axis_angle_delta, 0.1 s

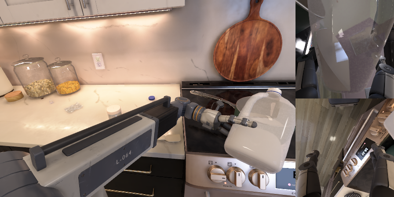R 663 -13 161, 0 0 -100, 0 100 0, 126, tips 0 -75 146, 12 74 147, -12 74 147. L 603 234 124, 46 -89 -3, -43 -26 87, 122, tips 0 77 143, 12 -62 150, -12 -63 149. Camera 213 7 483, 25 82 -51, 94 -34 -8

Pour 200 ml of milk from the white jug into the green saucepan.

right position: 0.0 0.0 0.0
left position: 0.2 0.1 0.6; rotation: -0.52 0.85 -0.01 4.9; gripper: 10.7; thumb: 0.0 -2.5 0.7; index: 0.0 2.0 0.3; middle: 0.0 3.6 0.2
